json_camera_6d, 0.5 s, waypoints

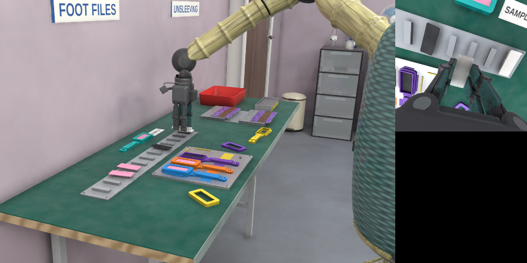R -56 -27 1541, -4 95 29, 36 -26 90, 30. Camera 503, 3 -96 -29
{"arm": {"position": [-0.056, -0.027, 1.541], "rotation": [-0.934, -0.138, 0.329, 0.355, -0.263, 0.897], "gripper": 0.030}}

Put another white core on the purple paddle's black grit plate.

{"arm": {"position": [-0.033, 0.016, 1.410], "rotation": [-0.937, -0.132, 0.323, 0.348, -0.260, 0.901], "gripper": 0.027}}
